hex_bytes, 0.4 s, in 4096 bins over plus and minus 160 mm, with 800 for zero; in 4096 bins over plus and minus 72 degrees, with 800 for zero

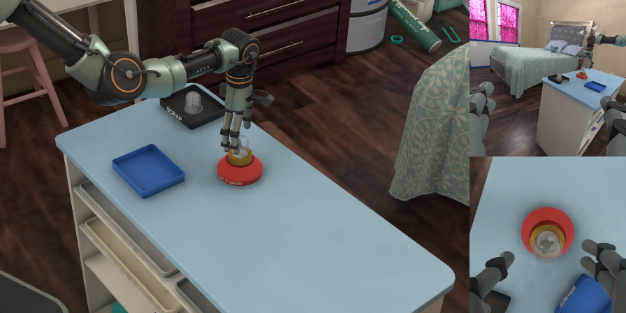R 20 1090 1474, 1 100 0, -37 0 -93, 83, tips 0 -51 146, 12 50 147, -12 49 146. L -745 976 1930, 99 7 -13, -12 -9 -99, 126, tips 0 75 145, 12 -74 147, -12 -74 147. Base. Camera 1201, 0 62 79, 100 -1 0

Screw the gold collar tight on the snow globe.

66A8EA6078518D571C4F3800800800800800800800800800800800800800800800000800800800800800800800800800800800800
